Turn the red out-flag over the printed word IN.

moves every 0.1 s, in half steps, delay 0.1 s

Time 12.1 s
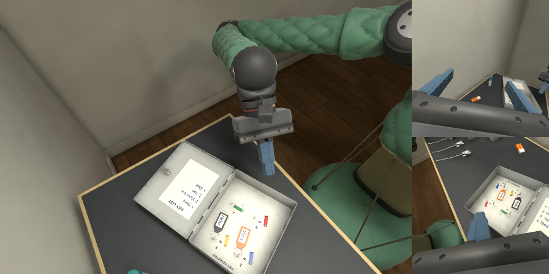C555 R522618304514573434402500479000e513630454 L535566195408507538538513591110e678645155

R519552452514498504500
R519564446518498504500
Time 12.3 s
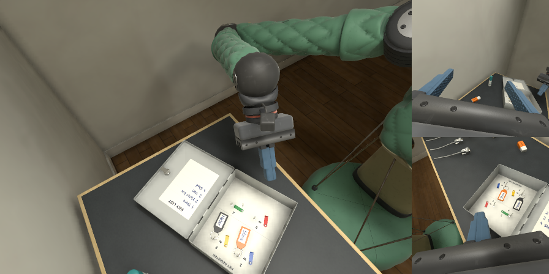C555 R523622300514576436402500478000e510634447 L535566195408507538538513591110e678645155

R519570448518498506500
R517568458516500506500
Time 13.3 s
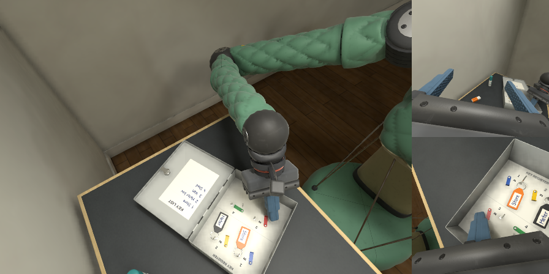C555 R524642288512584447403500477000e507643434 L535566195408507538538513591110e678645155

R482498498 L502498500
R484498496 L502498500
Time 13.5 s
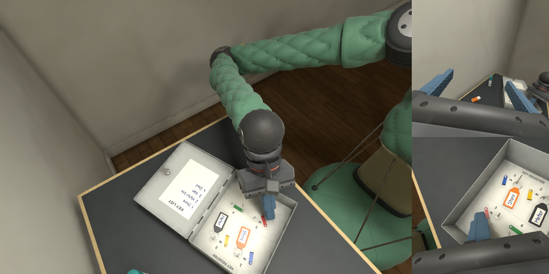C555 R522642288512584447403500477000e507642434 L535566195408507538538513591110e678645155

R488496496
R492496496
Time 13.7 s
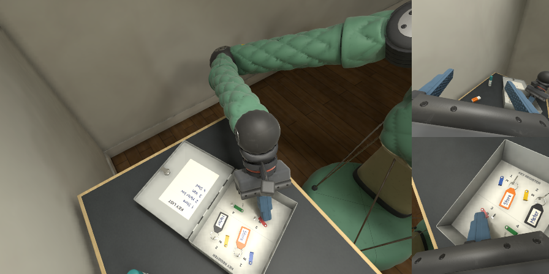C555 R521642287512584447403500477000e507642433 L535566195408507538538513591110e678645155

R494496496
hold
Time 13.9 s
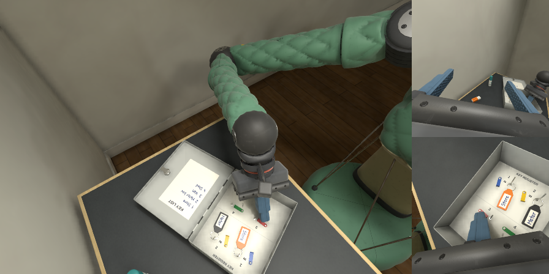C555 R520642287512584447403500477000e507642433 L535566195408507538538513591110e678645155

R504492502
R508484508
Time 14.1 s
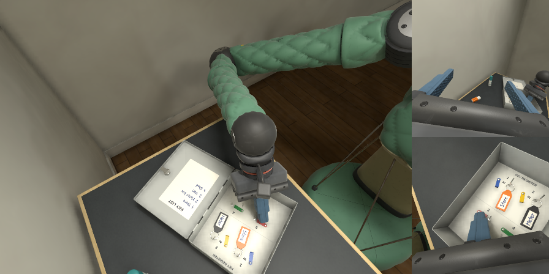C555 R520642287512584447403500477000e507642433 L535566195408507538538513591110e678645155

R510466516498500500500
R511448524496500498500
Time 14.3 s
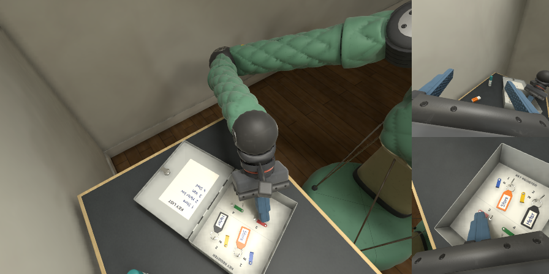C555 R520640287512584447403500477000e507641433 L535566195408507538538513591110e678645155

R509434536488500498500
R505430546482500496500
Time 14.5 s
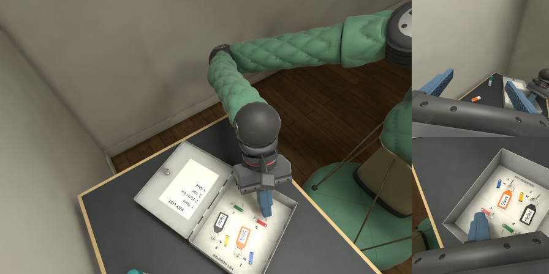C555 R521633291513581443403500478000e507638437 L535566195408507538538513591110e678645155

R501438550480500494500 L500496504
R501452544480500494500
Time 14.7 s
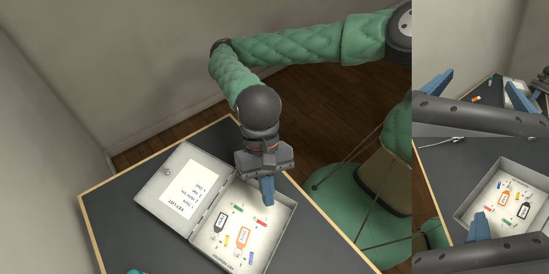C555 R522627295514578439403500478000e510635445 L535566195408507538538513591110e678645155

R501472526
R500490510494500498500 L502498500
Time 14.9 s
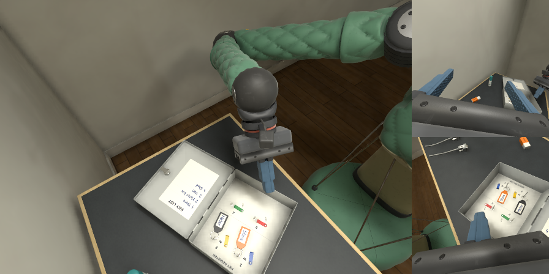C555 R522623300515573434402500478000e512634450 L535566195408507538538513591110e678645155

hold
R502498500
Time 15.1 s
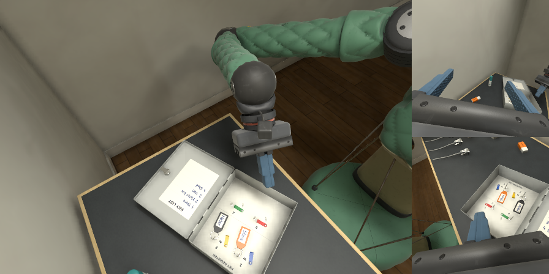C555 R521623300515573433402500478000e513634451 L535566195408507538538513591110e678645155

R502494504500498500540
R498480518498498500540
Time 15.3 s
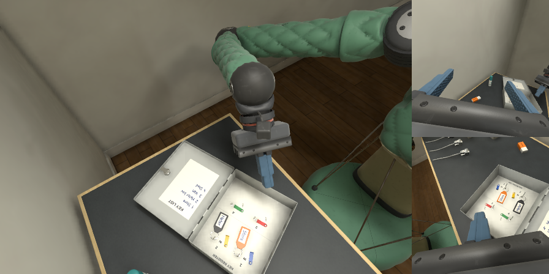C555 R521623300515573433403500477000e513634451 L535566195408507538538513591110e678645155

R493462534496500498540
R489442552494502498540 L502496502
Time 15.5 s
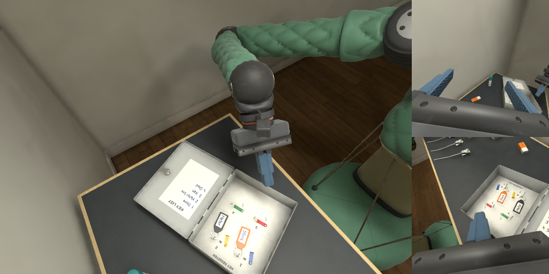C555 R521619303516572432403500477025e514631455 L535566195408507538538513591110e678645155

R487436558492500498540
R489444550492500498540
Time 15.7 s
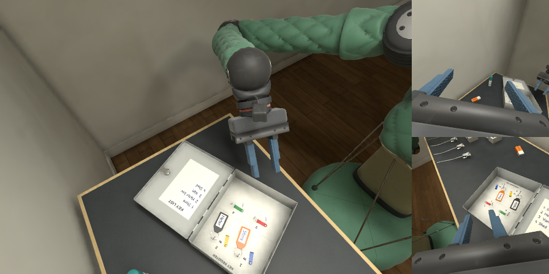C555 R520614308516571431402500478053e517626462 L535566195408507538538513591110e678645155

R493460536494500498540
R498478518498500500527
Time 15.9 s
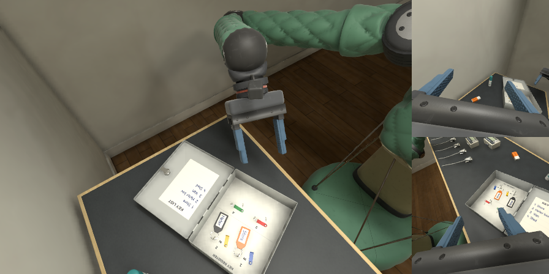C555 R518608313516568429403500478103e520623466 L535566195408507538538513591110e678645155

hold
L502498500
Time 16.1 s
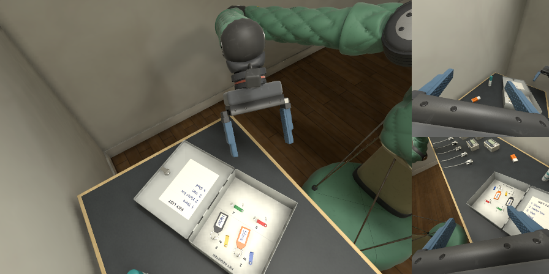C555 R518607314516568429403500478110e520622467 L535566195408507538538513591110e678645155

R502498500 L504498500
hold
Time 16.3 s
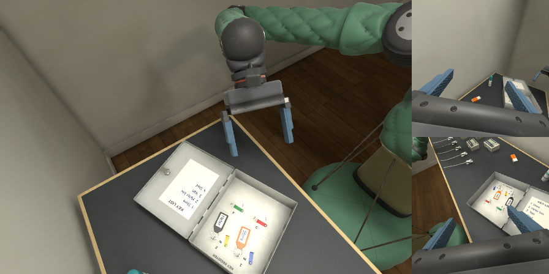C555 R518608314516568429403500478110e520622467 L535566195408507538538513591110e678645155

hold
R502496500
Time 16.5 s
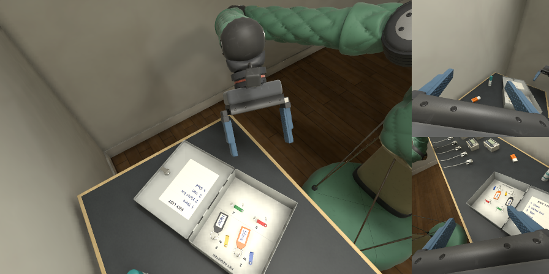C555 R518607314516568429403500478110e520622467 L535566195408507538538513591110e678645155

R504496500 L502498500
R504496500
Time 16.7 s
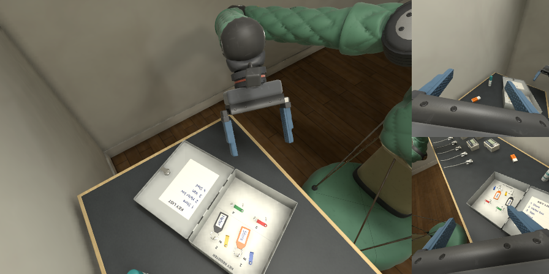C555 R518607314516568429403500478110e520622467 L535566195408507538538513591110e678645155

hold
hold
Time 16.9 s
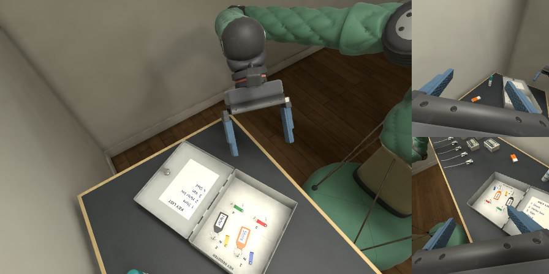C555 R518607314516568429403500478110e520622467 L535566195408507538538513591110e678645156

hold
hold
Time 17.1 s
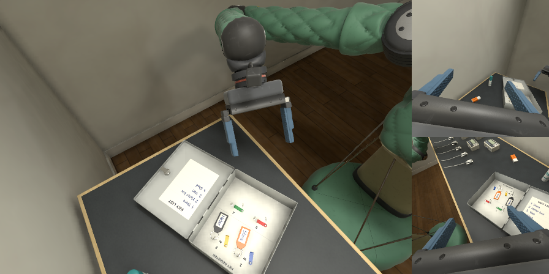C555 R518607314516568429403500478110e520622467 L535566195408507538538513591110e678645155

hold
hold
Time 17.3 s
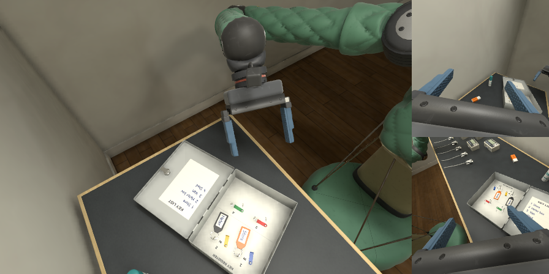C555 R518607314516568429403500478110e520622467 L535566195408507538538513591110e678645156

hold
hold
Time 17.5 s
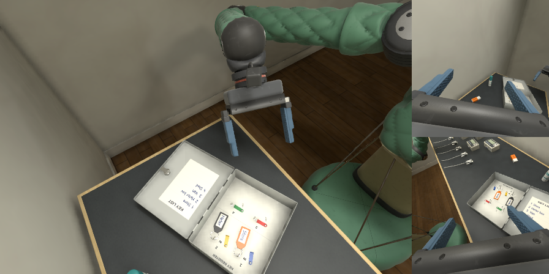C555 R518607314516568429403500478110e520622467 L535566195408507538538513591110e678645156

done
